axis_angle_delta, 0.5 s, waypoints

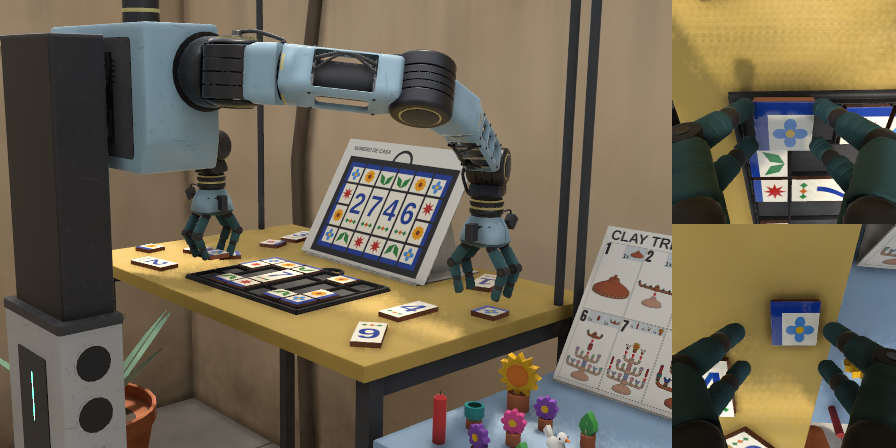R 516 -362 51, 0 0 -100, 6 -100 0, 62, tips 19 -39 131, 19 39 131, -19 39 131, -19 -38 131. L 317 200 54, 1 1 -100, 100 -1 1, 45, tips 19 30 131, 19 -31 131, -19 -30 131, -19 31 131. Base. Camera -664 -1268 442, 66 73 -19, 74 -67 1

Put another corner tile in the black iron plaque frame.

right position: 0.8 -1.3 -0.5; rotation: -0.72 -0.68 -0.14 0.5; gripper: 6.2; thumb: 0.0 0.0 0.0; index: 0.0 0.0 0.0; middle: 0.0 0.0 0.0
left position: -2.0 -2.4 -0.6; rotation: -0.39 0.40 0.83 1.0; gripper: 3.0; thumb: 0.0 -1.0 -0.2; index: 0.0 1.6 -0.3; middle: 0.0 1.6 -0.4; ring: 0.0 -1.4 -0.3
base: -0.1 0.0 0.0
